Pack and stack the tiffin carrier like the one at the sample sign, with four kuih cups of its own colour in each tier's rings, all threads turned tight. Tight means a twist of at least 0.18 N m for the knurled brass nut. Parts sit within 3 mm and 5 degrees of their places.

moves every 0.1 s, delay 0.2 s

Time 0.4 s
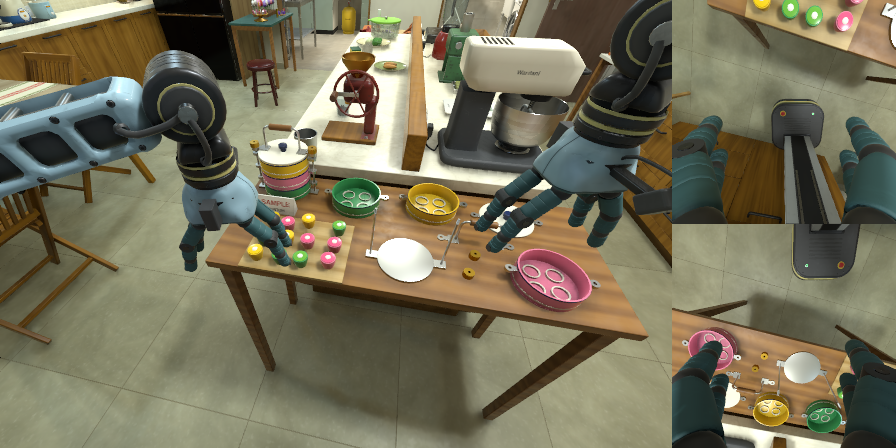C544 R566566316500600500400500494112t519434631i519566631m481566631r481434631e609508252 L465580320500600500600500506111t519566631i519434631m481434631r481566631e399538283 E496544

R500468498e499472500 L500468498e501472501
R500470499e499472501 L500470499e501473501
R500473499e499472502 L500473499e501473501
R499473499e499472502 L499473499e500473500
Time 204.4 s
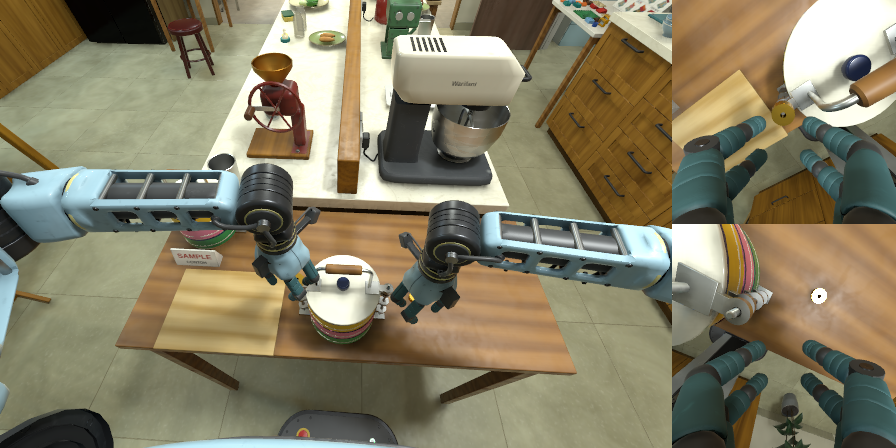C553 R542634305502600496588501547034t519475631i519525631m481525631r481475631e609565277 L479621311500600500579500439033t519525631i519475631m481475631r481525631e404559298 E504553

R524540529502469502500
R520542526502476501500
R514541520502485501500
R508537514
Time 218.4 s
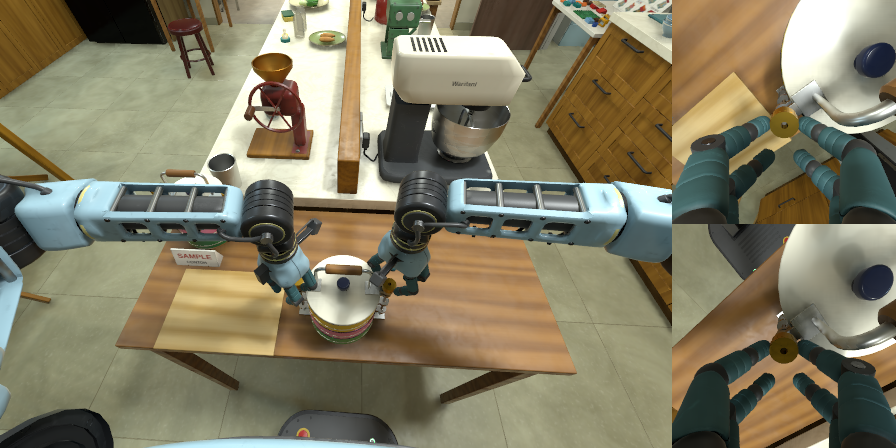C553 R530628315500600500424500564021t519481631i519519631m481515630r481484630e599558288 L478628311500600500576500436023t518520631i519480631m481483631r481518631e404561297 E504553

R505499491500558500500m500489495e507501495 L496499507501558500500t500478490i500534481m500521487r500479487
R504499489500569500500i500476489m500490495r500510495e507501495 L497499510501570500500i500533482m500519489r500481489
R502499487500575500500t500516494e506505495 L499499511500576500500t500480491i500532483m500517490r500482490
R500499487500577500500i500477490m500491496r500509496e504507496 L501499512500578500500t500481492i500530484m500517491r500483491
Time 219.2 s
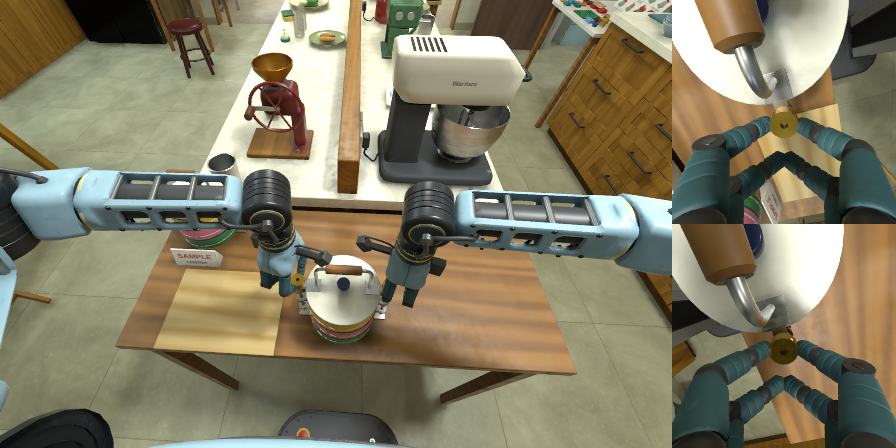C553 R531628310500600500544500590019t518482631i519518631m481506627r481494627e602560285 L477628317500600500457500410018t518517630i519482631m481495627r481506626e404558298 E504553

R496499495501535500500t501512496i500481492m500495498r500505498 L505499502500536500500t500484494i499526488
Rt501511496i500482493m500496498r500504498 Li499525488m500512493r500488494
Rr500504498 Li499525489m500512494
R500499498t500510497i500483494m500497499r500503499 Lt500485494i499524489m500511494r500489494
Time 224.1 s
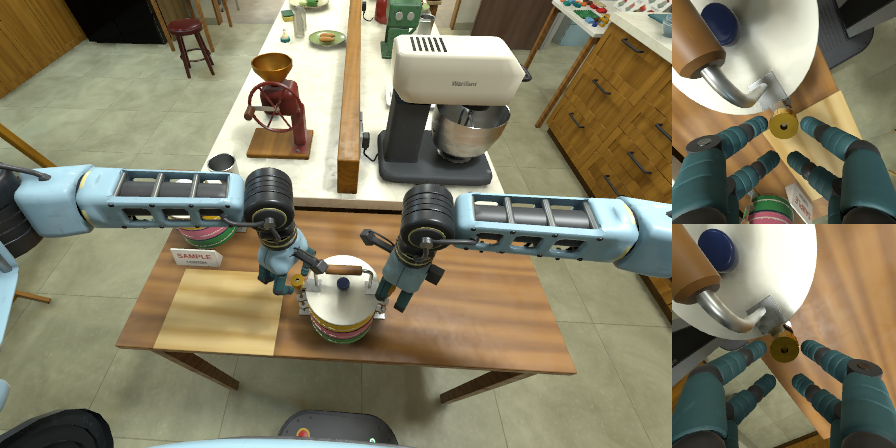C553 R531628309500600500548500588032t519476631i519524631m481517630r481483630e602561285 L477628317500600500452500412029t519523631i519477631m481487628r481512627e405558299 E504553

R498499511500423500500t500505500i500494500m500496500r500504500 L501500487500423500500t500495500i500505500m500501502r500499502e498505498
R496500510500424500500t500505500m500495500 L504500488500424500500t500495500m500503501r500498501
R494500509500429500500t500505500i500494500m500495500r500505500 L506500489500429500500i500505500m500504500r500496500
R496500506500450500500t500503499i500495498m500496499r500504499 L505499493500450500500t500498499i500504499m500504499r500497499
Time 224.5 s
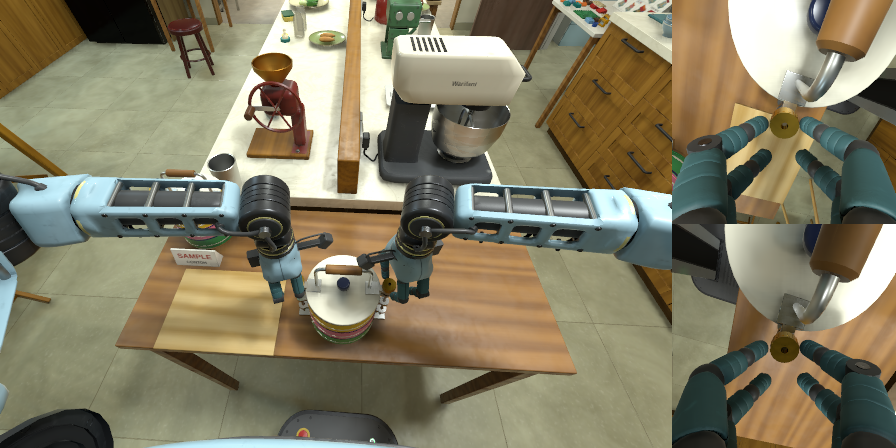C553 R531628313500600500464500593026t519479631i519521631m481520631r481480631e601558286 L477628313500600500535500407025t518521631i519479631m481481631r481519631e403560297 E504553

R498499502500477500500t500509497i500484494m500487495r500513495 L502499496500477500500t500489496i500516494m500515494r500485494
R501499498500507500500t500515493i500475488m500478489r500522489 L499500500500507500500t500481492i500527487m500526487r500474487
R503499495500530500500t500515493i500475488 L497500502500530500500t500479491i500529485m500525486r500474486
R505499492501550500500t500516494i500474489m500487494r500513494 L495499506500550500500i500529485m500517490r500483490
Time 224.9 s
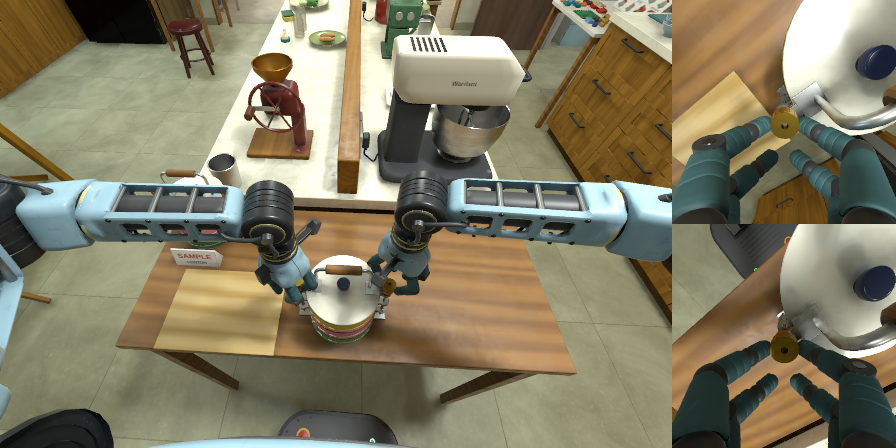C553 R530628315500600500423500564022t519482631i519519631m481514630r481486630e599557288 L478628311500600500577500436021t518519631i519482631m481487630r481514630e404562297 E504553

R505499489501564500500i500475489m500489495r500511495e506502495 L495499508500564500500t500482492i500527487m500515492r500486492
R503499487500573500500t500516494i500474488m500488494r500512494e507501495 L497499510500573500500t500483493i500525488m500513493r500487493
R501499487500576500500t500515494i500475489m500489494r500511494e505504496 L499499511501576500500t500484494i500524489m500512494r500488494
R499499487500577500500t500514495i500477490m500490495r500510495e503506497 L502499511501577500500
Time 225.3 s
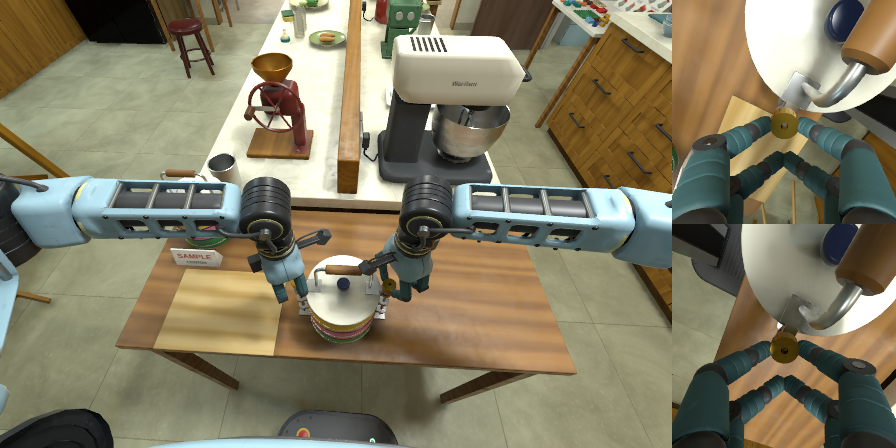C553 R531628313500600500469500595019t519483630i519518631m481506627r481494627e601558286 L477628313500600499530500405019t518518630i519483631m481495627r481505626e404560297 E504553

R497499487500577500500t500513495i500478491m500492496r500508496 L504499510500577500500i500523490m500511495r500489495
R495499489500573500500t500513496i500479492m500492497r500507497 L506499509500573500500t500485495
R494499491500566500500t500509497i500484495m500495498r500505498 L506499507500565500500t500489496i500517493m500508496r500492496
R495499494500544500500t500503499i500495498m500498499r500502499 L505499504500544500500t500496499i500506498m500503499r500497499
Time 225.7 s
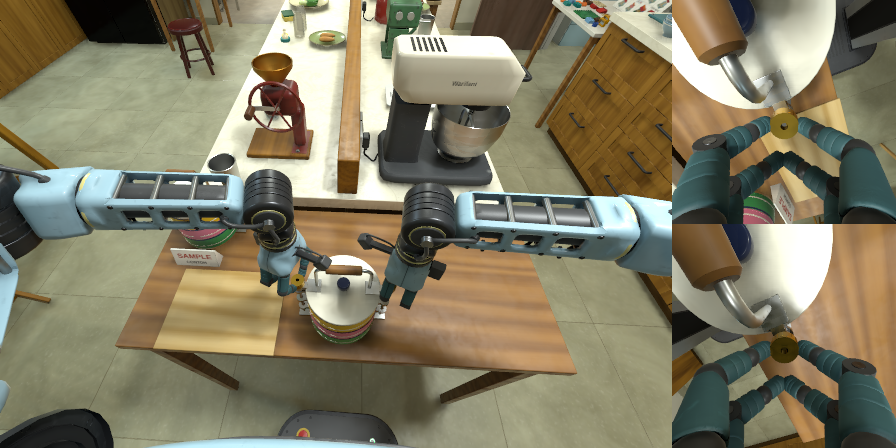C553 R531628309500600500553500585020t518483630i519518631m481506627r481494627e602560285 L478628317500600500447500415019t518518630i519482631m481494627r481505627e405558298 E504553

R498499496500520500500t500499500i500501500m500501500r500499500 L502499501500520500500t500501500i500499500m500499500r500501500
R501499499500495500500t500498500i500504500m500503500r500497500 L499499498500495500500t500503500i500497500m500497500r500503500
R503499501500475500500t500496500i500505500m500504500r500496500 L497499496500475500500t500504500i500496500m500496500r500504500e496499498
R505500504500455500500 L495500493500455500500e495500497
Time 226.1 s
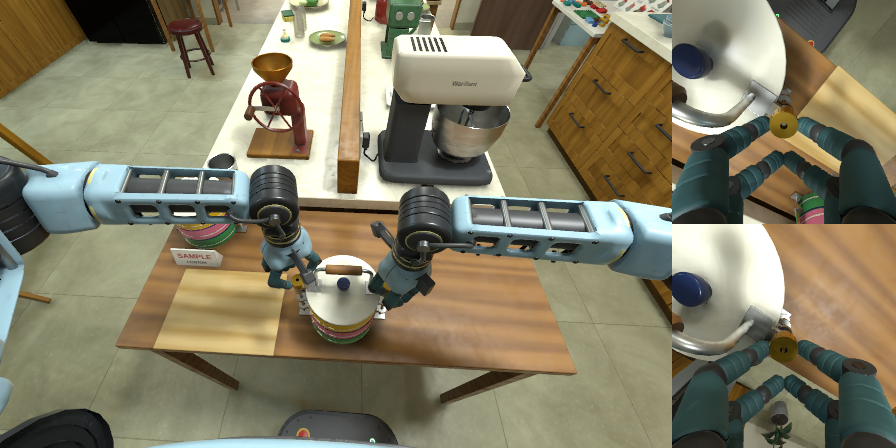C553 R529628308500600500585500553023t518481631i519520631m481507628r481493627e601562285 L479628318500600500415500448022t518519631i519480631m481493628r481507628e407557299 E504553

R506500507500439501500i500501499m500504500r500496500 L494500491500439500500t500501500i500499500m500496500r500504500
R506500509500429501500t501500500m500509502r500491502 L495500489500429500500m500491502r500509502
R504499511500425500500t501500500i500499500m500510503r500490503 L496499487500425500500m500490503r500510503
R501499511500423500500t500500501i500500501m500509503r500491503 L499499487500423500500t500501501i500499500m500491503r500509503
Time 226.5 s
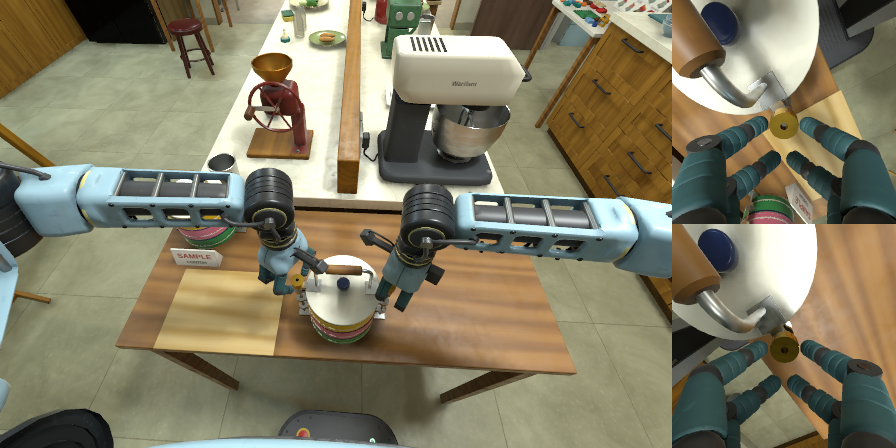C553 R531628309500600500548500588030t518477631i519523631m481511628r481489627e602561285 L477628317500600500452500412028t518522631i519477631m481489628r481511627e405557299 E504553

R498499511500423500500t500504500i500496500m500500502r500500502 L502500487500423500500t500496500i500505500m500500502r500500502
R496500510500424500500t499505500i500495500m500498501r500502501e492493507 L504500488500424500500t500496500r500498501
R494500509500429500500t500506500i500495500m500496501r500503501e492493507 L506500489500429500500t500495500
R495499506500450500500t500502499i500496499m500497499r500502499e495494505 L505499493500450500500t500496499i500507498m500507498r500494498
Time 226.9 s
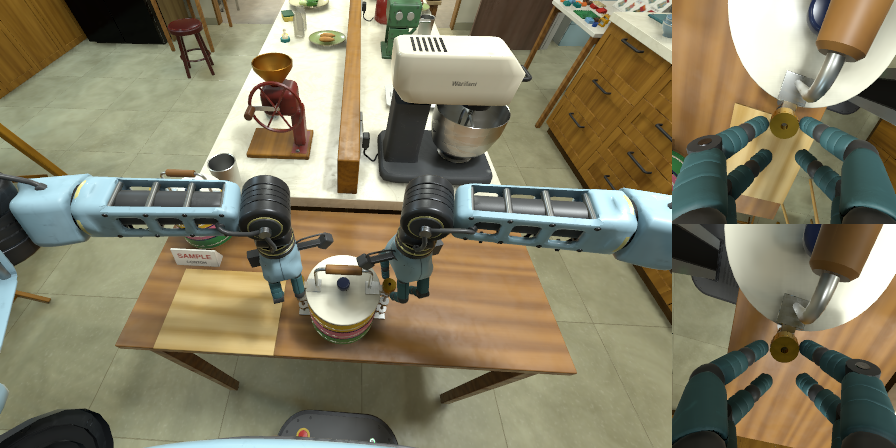C553 R531628313500600500464500593026t519479631i519521631m481519631r481481631e601559286 L477628313500600500536500407025t518521631i519479631m481481631r481518631e404560297 E504553

R498499502501477500500t500511495i500482493m500484493r500516493e496497503 L502499496500477500500t500485494i500523490m500522490r500478490
R501500498500507500500t500519491i500471485m500473486r500527486 L499499500500507500500t500476488i500535479m500533480r500467480
R503499495500530500500i500470485m500476487r500525487 L496499503500530500500t500479490i500532482m500524485r500475485
R505499492500550500500t500519492m500484491r500516491 L495499506500550500500t500482492i500528486m500515491r500485491
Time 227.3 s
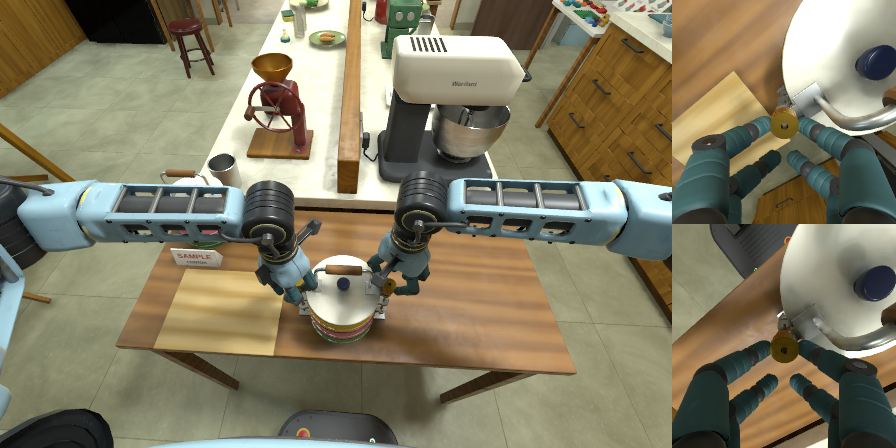C553 R530628315500600500423500564020t519483630i519519631m481509628r481490628e599557288 L478628311500600500577500436019t518518631i519482631m481494627r481506627e404562297 E504553

R505499489500564500500t500518492i500472486m500485492r500515492 L495499508501564500500t500484493i500525488m500513493r500487493e499490501
R503499487500573500500t500517493i500473487m500486493r500514493 L496499510501573500500t500485494i500524489m500511494r500488494
R501499487500576500500i500473488m500487494r500513494 L499499511500576500500i500523489r500489494
R498499487500577500500t500516494i500474489r500512494 L501499511500577500500t500485494m500510494
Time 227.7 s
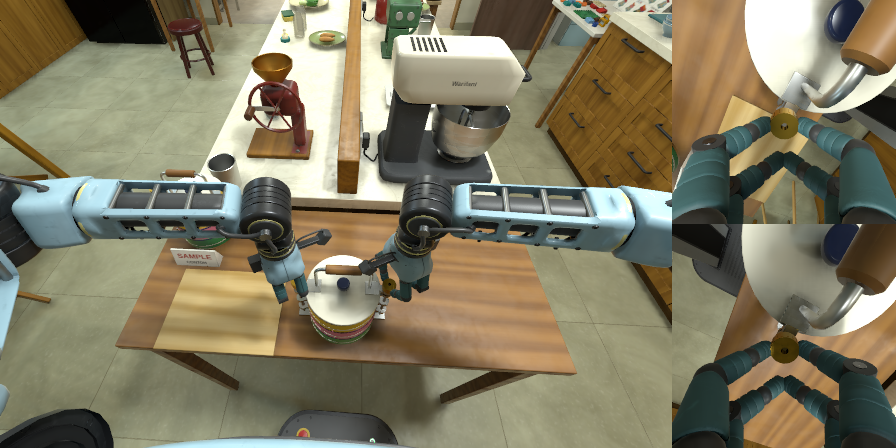C553 R531629313500600500469500595019t519483630i519518631m481505626r481495626e601558286 L477629313500600500530500405019t518518630i519483630m481495627r481505626e404561297 E504553

R496499487500577500500t500515494i500475489m500488494 L504499510500577500500i500522490r500490495
R494499489500573500500t500515495i500476490m500490495r500511495 L506499509500573499500t500486495m500510495
R494499491500566500500t500514495i500478490m500491495r500509495e497506501 L506499507500565500500
R495499494500546500500t500513496i500479492m500492496r500508496e497502502 L505499504500546500500
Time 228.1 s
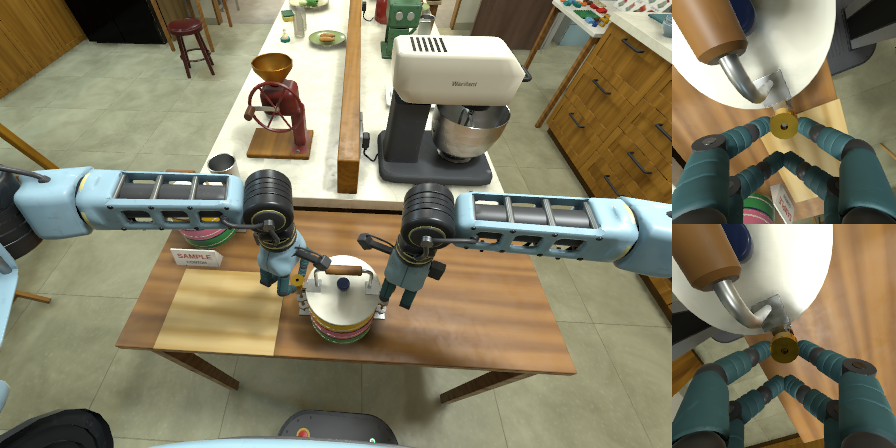C553 R530629309500600500553500585019t519483630i519518631m481505627r481494627e602561285 L478629317500600500447500415019t518518630i519482630m481494627r481506626e405558298 E504553

Ri500481492m500493496r500507496
Rt500512496i500482493m500494497r500506497
R500499498t500511496i500483494m500495498r500505498
Ri500484494m500496498r500504498
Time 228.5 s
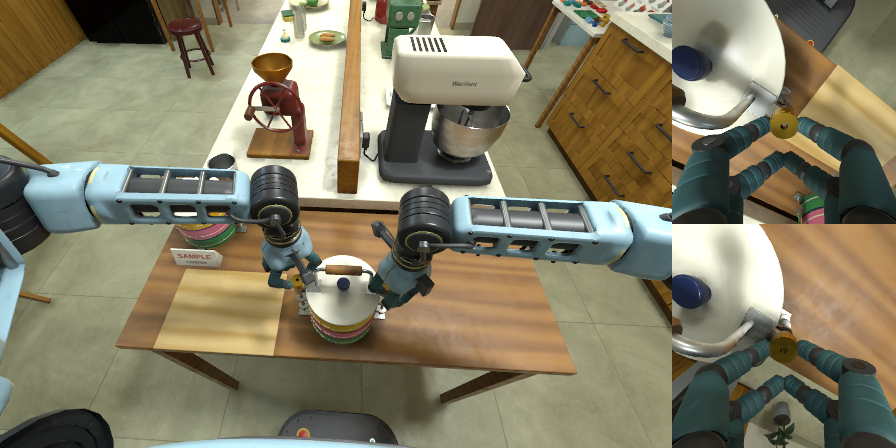C553 R529628308500600500587500550020t519482631i519518631m481506627r481494627e601562285 L479629319500600500413500450019t518518630i519482630m481494627r481506627e407557300 E504553

Rt500510496i500485494
Rt500505498i500492497m500498499r500502499 L499499499500499500500t500493498i500511496m500505498r500495498
R501499499500498500500t500500501i500499500m500499500r500501500 L499499499500498500500t499500500i500499500m500499500r500499500
R502499499500491500500t500498500i500502500m500502500r500498500 L498499498500491500500t500502500i500498500m500498500r500502500
R503499501501479500500t500496500i500504500m500504500r500496500 L497499497500479500500t500504500i500496500m500496500r500504500
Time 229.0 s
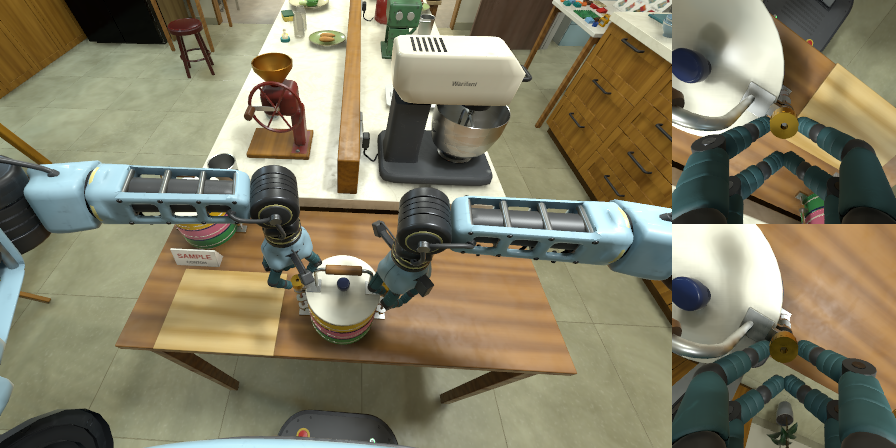C553 R529628308500600500587500549021t519482631i519518631m481506627r481493627e601562285 L479629319500600500413500451020t519518630i519482631m481494627r481506627e407557300 E504553

R504500503501463500500t500496500i500504500m500505500r500495500 L496499495500463500500
R506500506500446500500t500497500 L494500492500446500500e494502496
R506500508500434500500t500499500i500501500m500509502r500491502 L494500490500433500500m500492502r500509502e492502495
R505499510500427500500m500510503r500491503 L496500488500427500500m500490503r500510503
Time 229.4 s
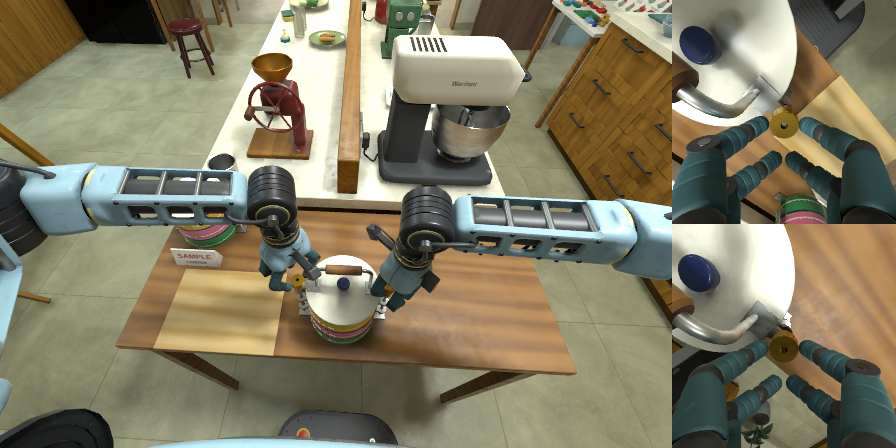C553 R530628308500600500576500565028t519478631i519522631m481510628r481490628e602561285 L478628318500600500424500435027t518522630i519478631m481491627r481509627e406557299 E504553

R502499511500424500500m500509503r500491503 L498499487500424500500m500490503r500510503
R500499511500423500500m500506502r500494502 L500499487500423500500m500493502r500507502
R497500510500423500500t500505500i500495500m500497501r500503501 L503499487500423500500t500496501i500504501m500502502r500499502
R494500509500424500500r500504500 L505500488500424500500i500504500m500503501
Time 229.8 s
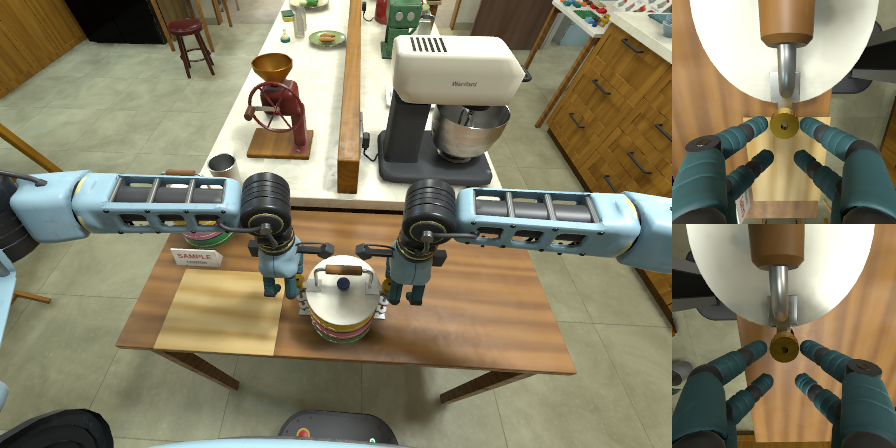C553 R531628312500600500497500600030t519477631i519523631m481520631r481480630e602559285 L477628314500600500503500400029t518522630i519477631m481481630r481519630e404559298 E504553

R494499507500438500500t500505500i500495500 L506500491500439500500t500496500i500504500
Rt500502499i500495499m500496499r500503499 L504500494500463500500t500499500i500502500r500499500
R500499500501493500500t500510496i500482493m500485493r500515494 L501499498500493500500t500491496i500513495m500512495r500488495
R503500497501519500500t500517492i500471486m500474486r500526487 L497499501500519500500t500483493i500524489m500523489r500477489
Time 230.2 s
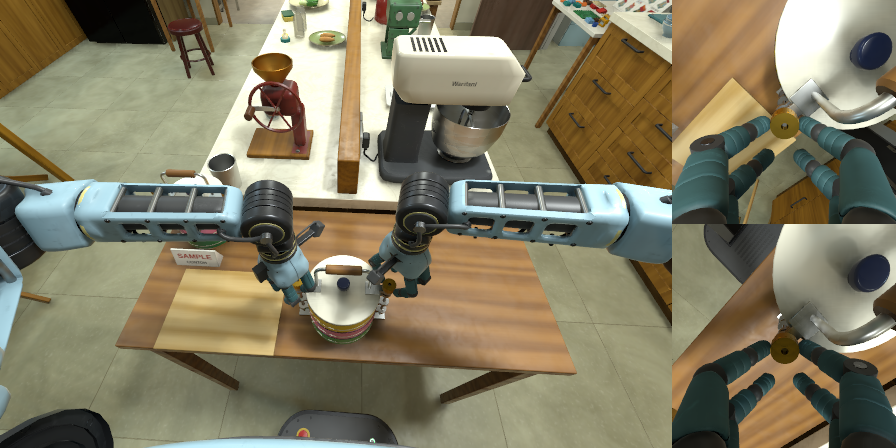C553 R530628315500600500427500568023t519481631i519520632m481517631r481483631e600558287 L478629311500600500573500432023t518520631i519480631m481483631r481517631e404562297 E504553

R504500493500541500500t500518492i500470485m500476487r500525487e505500497 L496499504500541500500t500480491i500528486m500526486r500474486e500492501
R505499490500558500500t500518492m500484491r500517491 L495499507501558500500t500482492m500517490r500483490e499490501
R504499488500569500500t500517493i500471486m500485492r500515492 L496499510501569500500t500482493i500526488m500514493r500486493
R503499487500575500500t500516494i500472487m500486493r500514493 L497499511500574500500r500487493
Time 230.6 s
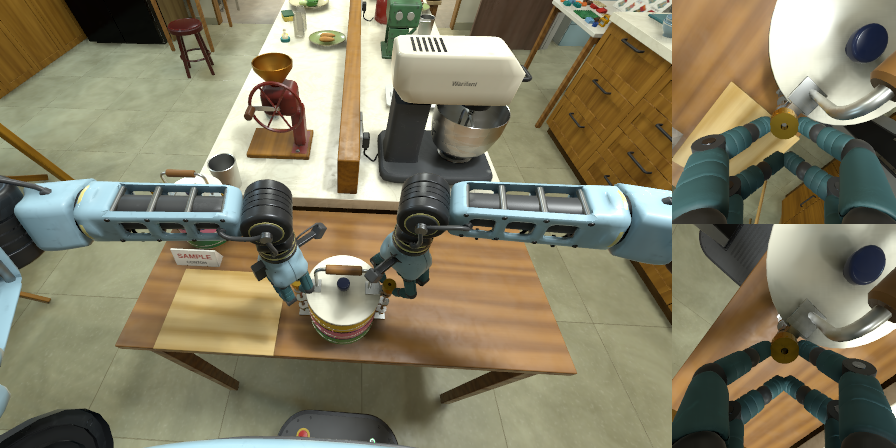C553 R531628314500600500443500582019t519483630i519518631m481505626r481494626e600558287 L478629312500600500556500417019t518518630i519482630m481495626r481506626e404561297 E504553

R500499487500577500500i500473487m500487493 L500499511500577500500
R498499487500578500500t500515494i500474488r500513493 L503499511500578500500t500483493i500525488m500513493r500487493
R496499488500575500500t500515495i500475489m500488494r500512494 L505499510500575500500t500484494i500524489m500512494r500488494
R494499490500571500500t500514495i500476490m500489495r500511495 L506499508500571500500i500523490r500489495
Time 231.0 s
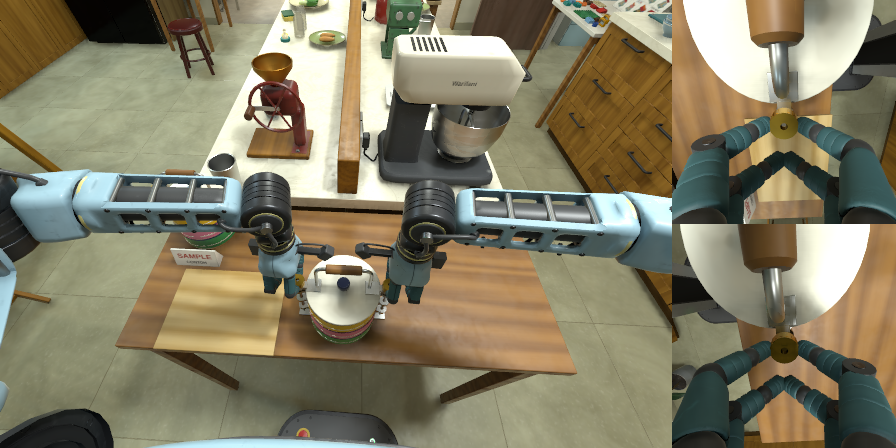C553 R531628311500600500523500597019t519483630i519518631m481505627r481494627e602559285 L477629316500600500477500403019t518517630i519482630m481495627r481506627e404559298 E504553

R495499492500555500500t500507498i500488496m500495498r500506498 L506499505500555500500t500492498i500512496m500506498r500494498
Rt500501500i500501500m500500499r500500499 Lt499500500i500501500m500500499r500500499
R500500498500507500500t500498500i500503500m500502500r500498500 L501499499500506500500t500502500i500498500m500498500r500502500
R502500500500485500500t500497500i500504500m500504500r500496500 L498499497500485500500t500504500i500496500m500496500r500504500e498499499
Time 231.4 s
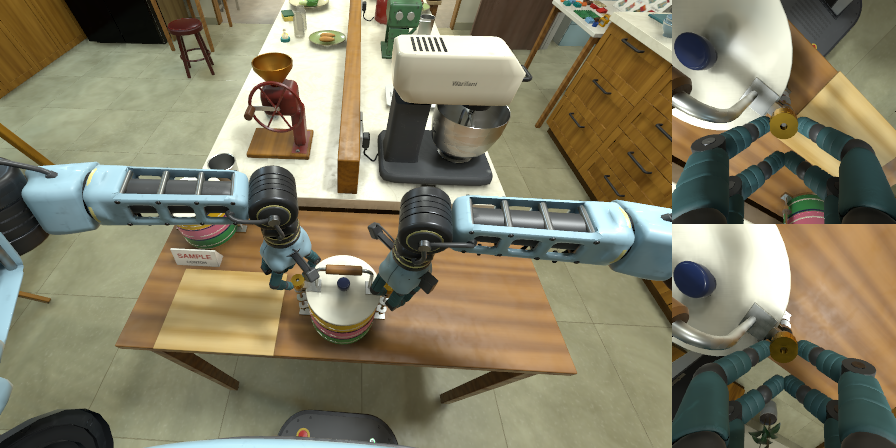C553 R529628308500600500583500556020t519482631i519518631m481506627r481494628e601562285 L479629318500600500417500444020t518518631i519482631m481495627r481507627e407557299 E504553

R504500503500465500500t500497499i500504500 L496499495500465500500r500503500
R506499506500446501500i500502500 L494499492500447500500
R506499508500433501500t500499500m500508502r500492502e501488501 L494500490500433500500i500500499m500491502r500508502
R505499510500426500500m500510503r500490503e500489502 L495500488500426500500i500499500m500489503r500510503
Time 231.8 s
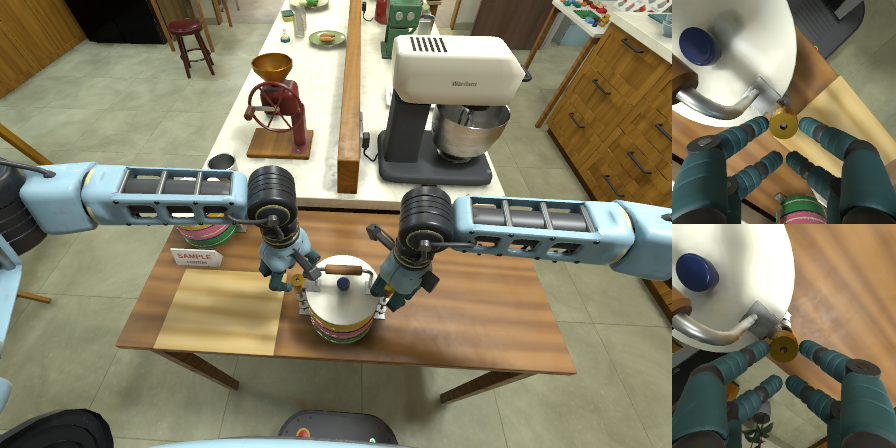C553 R530628308500600500571500570028t519478630i519522631m481509627r481490628e601562285 L478628318500600500429500430027t518522631i519478631m481491627r481510627e406557299 E504553

R502500511500424500500m500510503r500490503e497491504 L498500487501424500500t500501500m500489503r500510503
R499500511500423500500t500499501m500508502r500493502e495494505 L500500487500423500500r500507502
R497500511500423500500t500503501i500495500m500498502r500502501e494493506 L503499487500423500500t500496500i500504500m500502501r500498501
R495499510500424500500m500497501 L505499488500424500500m500503501r500497501
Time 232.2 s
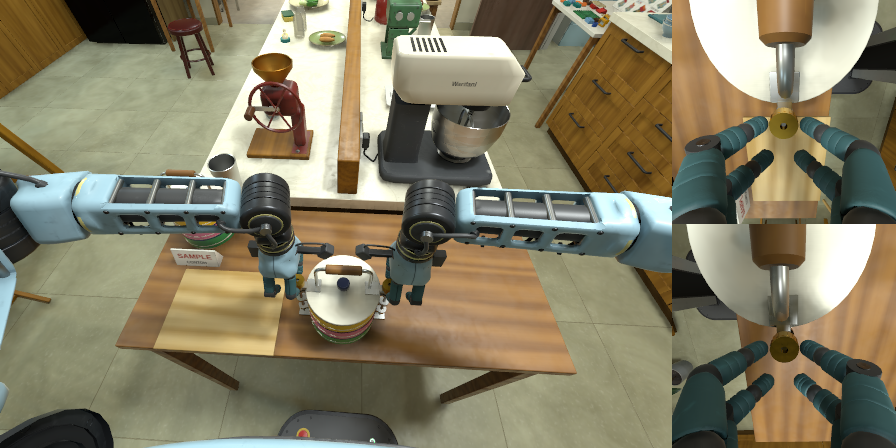C553 R531629312500600500497500600029t519478630i519523631m481519630r481481630e602559286 L477629314500600500503500400029t518523631i519477631m481481630r481519630e404559298 E504553

R495499507500439500500t500505500i500495500 L506499491500439500500
Rt500503499i500496499m500496499r500503499 L504500494500463500500t500501500i500504500m500502500r500498500
R499499499501493500500t500510496i500484494m500485494r500514494 L501500498500493500500t500495498i500507498m500508497r500492497
R502499496501519500500t500516493i500473487m500475488r500524488 L498500501500519500500t500484494i500523490m500523489r500477489
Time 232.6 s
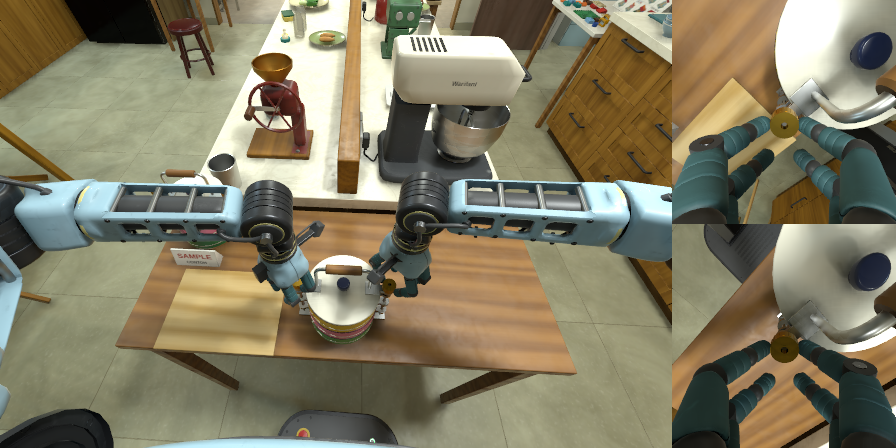C553 R530629315500600500427501568023t519481631i519520632m481517631r481484631e599557287 L478628311500600500573500432023t518520631i519480631m481483631r481517631e404562297 E504553

R504499493500541500500t500516493i500473487m500478488r500522488 L496499504500541500500t500475488i500535480m500534479r500466479
R505499491500558500500t500517494i500473488m500486493r500515493 L495499507500558500500t500475488i500536478r500471481e498489501
R504499488500569500500t500515494i500475489m500488494r500512494 L496499509500569500500t500477489i500534481m500522486r500478486
R502499487500574500500t500514495i500476490m500489495r500511495 L497499511500575500500t500479491i500532483m500520488r500480488
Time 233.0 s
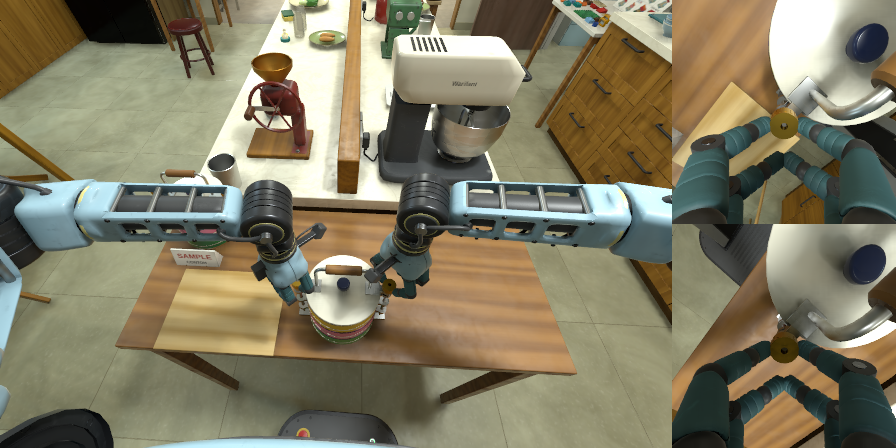C553 R531629314500600500444500583019t519483630i519518631m481505627r481494626e600557287 L478629312500600500556500417019t518517630i519482630m481495626r481505626e404562297 E504553

R500499487500577500500t500513495i500477490m500490495r500510495 L500499511501577500500t500480491i500531484m500518489r500482489
R497499487500577500500t500512496i500479492m500491496r500508497 L503499511500577500500t500481492i500530485m500517490r500483490
R495499488500575500500i500480492m500493496r500507497e500506499 L505499510500575500500t500482493i500528486m500516491r500484491
R494499490501571500500t500511496i500481493m500493497e497505501 L507499508500571500500
